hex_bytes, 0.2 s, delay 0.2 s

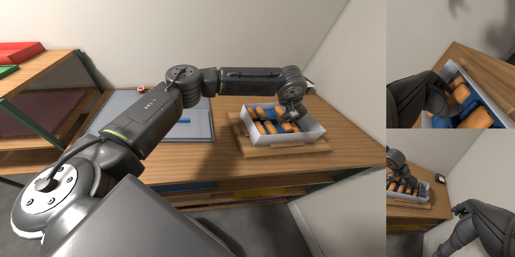R 453 80 41, 0 100 0, 54 0 84, 81, tips 13 -10 103, 18 89 104, 3 90 105, -11 90 102, -24 88 86. L 362 362 354, -2 99 14, -100 0 -8, 14, tips 13 -21 104, 13 -57 105, 6 -38 53, -8 -36 47, -19 -35 43. Base. Head 33 48. Camera 469, 0 75 66, 100 0 0

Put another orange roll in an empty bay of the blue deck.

8008008008008008000008008008008008008008008008008008008008008008008087F982B800800800FFF800800800800800800800800800800800800800800800800800800800800
